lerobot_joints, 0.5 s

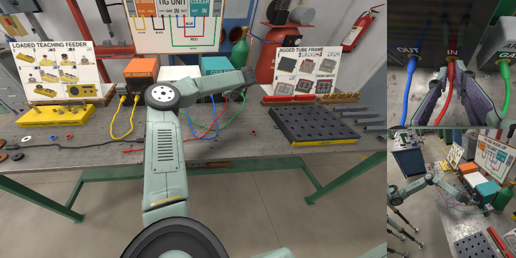R joints 1 105 97 78 117 71 -76, 857 -416 84, 69 -13 -71, -18 -98 0, 14. Torso joints 618. Base. Camera 234 -24 501, 68 -21 -70, -30 -95 0
{"j1.pos": 1.0, "j2.pos": 104.6, "j3.pos": 97.4, "j4.pos": 77.9, "j5.pos": 117.4, "j6.pos": 71.0, "j7.pos": -76.2, "grip.pos": 12, "t1.pos": 618.1, "forward.pos": 0.0, "left.pos": 0.0, "turn_left.pos": 0.0}

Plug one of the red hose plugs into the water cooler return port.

{"j1.pos": 1.6, "j2.pos": 104.0, "j3.pos": 97.6, "j4.pos": 75.7, "j5.pos": 117.7, "j6.pos": 69.9, "j7.pos": -75.0, "grip.pos": 0, "t1.pos": 618.1, "forward.pos": 0.0, "left.pos": 0.0, "turn_left.pos": 0.0}
